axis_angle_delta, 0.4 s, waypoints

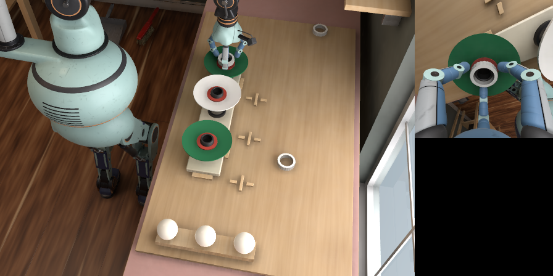R 82 -426 108, 0 0 -100, -61 79 0, 59, tips 0 -38 146, 32 18 146, -33 18 147. Base. Camera -1001 -625 1187, 57 14 -81, 23 -97 -1

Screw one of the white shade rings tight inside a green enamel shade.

position: 0.0 0.0 0.2; rotation: 0.00 0.01 1.00 54.5; gripper: 6.2; thumb: 0.0 -0.2 0.0; index: 0.2 0.1 0.0; middle: -0.1 0.2 0.0
